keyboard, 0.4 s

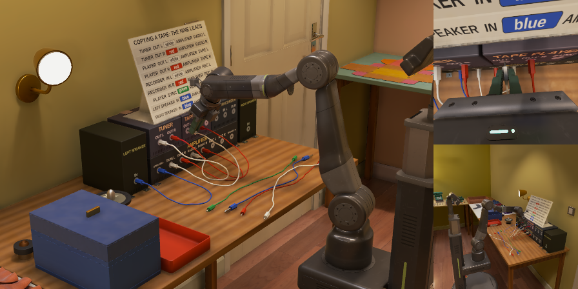R -82 786 2221, -40 86 31, 60 0 80, 11. Base. Camera 1738, 0 35 94, 100 1 0

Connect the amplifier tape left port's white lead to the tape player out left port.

> a14 r2 w10 i1 j2 x11
